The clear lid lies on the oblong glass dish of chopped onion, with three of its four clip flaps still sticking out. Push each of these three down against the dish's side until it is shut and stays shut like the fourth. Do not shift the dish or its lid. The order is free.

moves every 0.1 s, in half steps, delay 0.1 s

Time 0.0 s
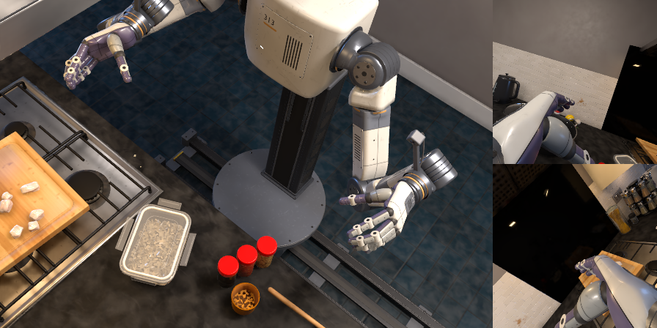C556 R442718447505518402400507496096t515488623i521606624m504606625r487607622l472604602e436773538 L571738383408537487505544590096t515512623i521394624m504394625r487393622l472396602e608808442

hold
Lt507496501i500497499m500499500
Lt537474501i501491496m500491499r500496499
Lt558443487i503475486m500478495r499487495l497496497
Lt551418467i505469479m500461482r497472485l494491493
Lt512411453i505470475m500464479r495469480l490484486
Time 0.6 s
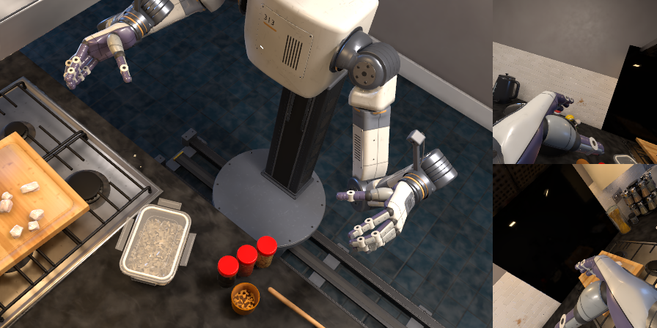C556 R442718447505518402400507496096t515488623i521606624m504606625r487607622l472604602e436773538 L571738383408537487505544590090t551490624i522386621m504384624r487388620l471395602e608808442

Lt487437463i503483483m501480487l491484485
Lt480466480i501496496m501493493r498491492l494492492
Lt489490495i499502502m500501500l497497497
Lt495505505i493525519m499525515r500510508l499501500
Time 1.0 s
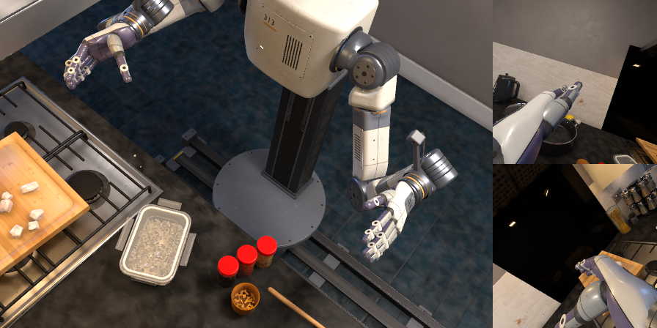C556 R442718447505518402400507496096t515488623i521606624m504606625r487607622l472604602e436773538 L571738383408537487505544590032t564402577i526359600m504350606r483358601l462381591e608808442

Lt492521512i490559528m499572516r503552520l502523512
Lt482535511i492580521m501599482r506591498l510563506
Lt470544501i497565507m503578455r507587459l515576477
Lt472537494i500535498m502536454r504550450l513554458
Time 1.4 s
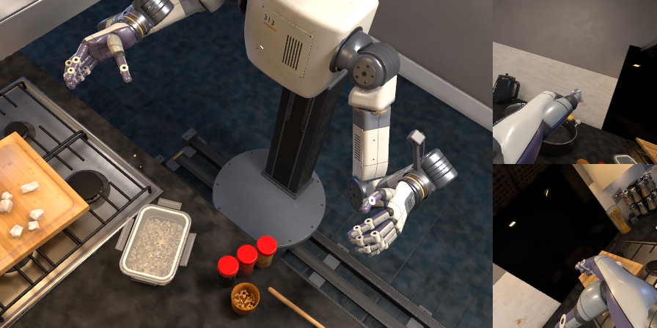C556 R442718447505518402400507496096t515488623i521606624m504606625r487607622l472604602e436773538 L571738383408537487505544590000t551417588i516412628m504421621r486410620l465409605e608808442

Li501511498m501507478r502513467l508518463
Lt491510496i500503499m500501494l503501483
Lt497503499m500500498r500500495l501499494
Rt507504501i500503499m500501500 Lt497502498i501505498
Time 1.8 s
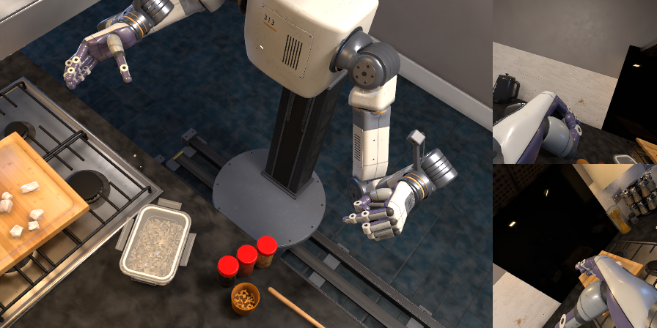C556 R442718447505518402400507496096t515488623i521606624m504606625r487607622l472604602e436773538 L571738383408537487505544590000t523454582i517448626m506457575r490460570l478461561e608808442

Rt537527501i501509496m500509499r500504499 Li501504499
Rt558557487i503525486m500522495r499513495l497504497 Li501504499r500500499
Rt551582467i505531479m500539482r497528485l494509493 Li500504499
Rt512589453i505530475m500536479r495531480l490516486 Li500501500
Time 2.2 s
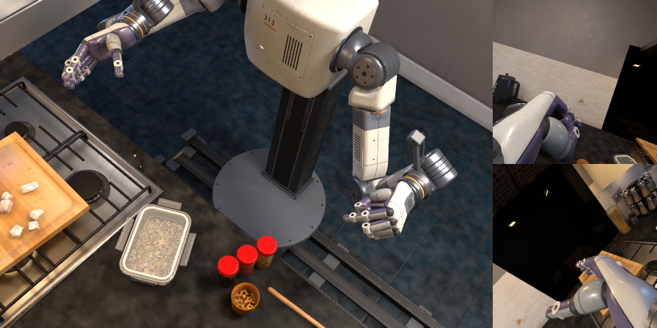C556 R442718447505518402400507496089t550511624i522614621m504616624r487611620l471605602e436773538 L571738383408537487505544590000t521455581i517451625m506456574r490460567l478461560e608808442

Rt487563463i503517483l491516485
Rt479533481i501504496m501508493r498509492l494508492
Rt489509496i499498502m501499501r500503497l497503497
Rt495494505i493475519m500478514r500490508l499499500
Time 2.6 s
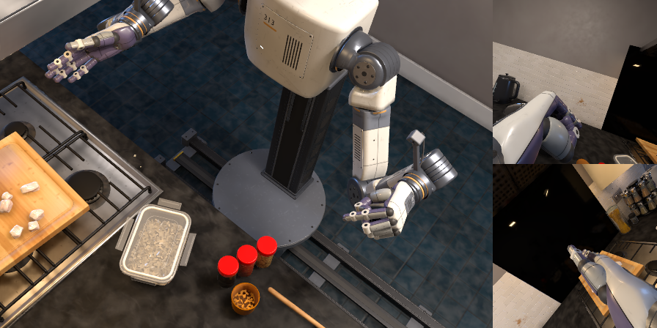C556 R442718447505518402400507496033t564599577i526641600m504652604r483642601l462619591e436773538 L571738383408537487505544590000t521455580i517453624m506456574r490460566l478461560e608808442

Rt492479512i490441528m499425517r502450520l502477512
Rt482465511i492420521m501400482r506409500l510437506
Rt470456501i497435507m502420456r507413461l515425477
Rt472465493i500465498m503464455r505449446l512448456
